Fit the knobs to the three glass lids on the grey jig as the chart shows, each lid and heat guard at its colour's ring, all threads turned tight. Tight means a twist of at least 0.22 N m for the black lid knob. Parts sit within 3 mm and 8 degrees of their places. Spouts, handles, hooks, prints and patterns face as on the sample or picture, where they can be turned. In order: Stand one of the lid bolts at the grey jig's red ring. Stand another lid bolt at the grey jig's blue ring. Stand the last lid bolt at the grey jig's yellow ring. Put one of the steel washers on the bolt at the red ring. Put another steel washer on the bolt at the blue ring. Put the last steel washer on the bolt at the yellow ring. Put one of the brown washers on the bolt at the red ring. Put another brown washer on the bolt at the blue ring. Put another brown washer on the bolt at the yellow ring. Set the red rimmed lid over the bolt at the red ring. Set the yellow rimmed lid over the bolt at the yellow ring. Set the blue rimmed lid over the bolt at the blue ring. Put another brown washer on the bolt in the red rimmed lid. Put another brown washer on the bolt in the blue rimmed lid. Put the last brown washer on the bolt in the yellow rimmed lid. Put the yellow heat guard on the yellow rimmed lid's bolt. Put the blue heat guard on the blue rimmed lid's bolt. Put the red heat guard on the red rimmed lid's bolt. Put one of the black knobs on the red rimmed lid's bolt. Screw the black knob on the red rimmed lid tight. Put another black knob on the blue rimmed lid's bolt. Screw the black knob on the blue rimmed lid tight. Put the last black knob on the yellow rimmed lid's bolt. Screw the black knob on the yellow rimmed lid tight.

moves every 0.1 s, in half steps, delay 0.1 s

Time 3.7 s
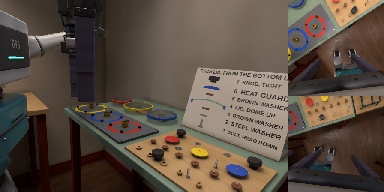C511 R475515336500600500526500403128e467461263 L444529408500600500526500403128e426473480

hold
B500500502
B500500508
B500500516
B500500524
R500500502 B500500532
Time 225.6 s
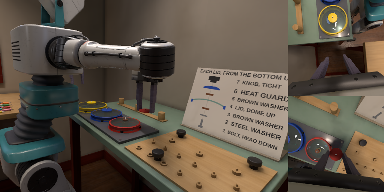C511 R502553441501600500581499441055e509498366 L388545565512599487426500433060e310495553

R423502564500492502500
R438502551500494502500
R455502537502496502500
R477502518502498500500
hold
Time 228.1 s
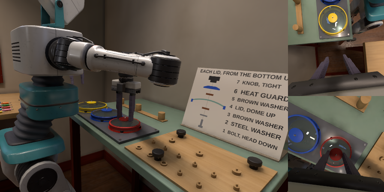C511 R482566450500600500584500446055e515505383 L388545565512599487426500433060e310495553

R500478500 L551502440491500491500
R504456498500498500490 L564502423489500489500
R523440486500496500489 L571502413487502489500
R545438469500492500500 L573502411487502489500
R566460453500488500500 L573502411485502487500e544502527
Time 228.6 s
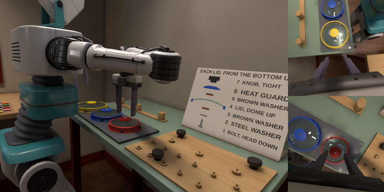C511 R484558449500600500585500448068e515502381 L402546548519596479426500433060e316497558

R581486442500486500500 L571500411485502487500e546500528
R589500439498486500500 L571500411487502487500
R589502439498484500500 L573502413487502487500
R589500441500484500500 L573502413485500487500
R589500439500484498500 L573500413485500489500
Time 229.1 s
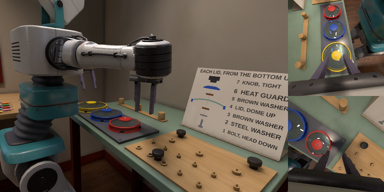C511 R505553434499600500591501459054e505498360 L422546523529590467424500434060e331498566

R589500439498484498500 L571500413487502489500
R589500439498484498500 L573502413487502487500e583514514
R589500439500484498500 L573502413485502487500e584514508
R589500439500484498500 L571500413487500487500
R589502439498484498500 L573500413487500487500
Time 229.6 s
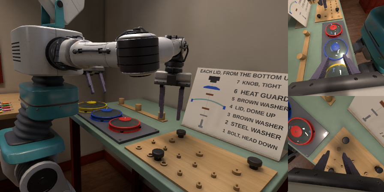C511 R530553417499600500596501473054e497496351 L442546499537581455423499436060e355503570

R589502441498484498500 L573500415487502487500
R589500441500484498500 L573500415487502487500
R589500441500484498500 L573502415487500487500
R589500441498484498500 L570508419487500487500e581534468
R589500441498484498500 L564518427487500489500e569536465
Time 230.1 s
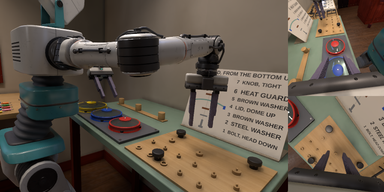C511 R557553399499600500599501489054e499497353 L463547473545569444422500437060e385512565

R591500443500484498500 L544532453493500491500e540534475
R591500443500486498500e536502549 L519542481e511518493
R582498448498486498500 L506530498498498498500e496520496
R574498454498486498500
R561512463498488498500 L500502502500500500500
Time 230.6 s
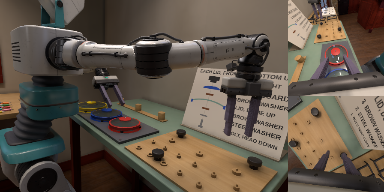C511 R578553384498600501600502501054e507497364 L471554463548564440422500437060e390518561

R544538475
R525548486496496496500
R512536497
R506518502
R504506504500500500500
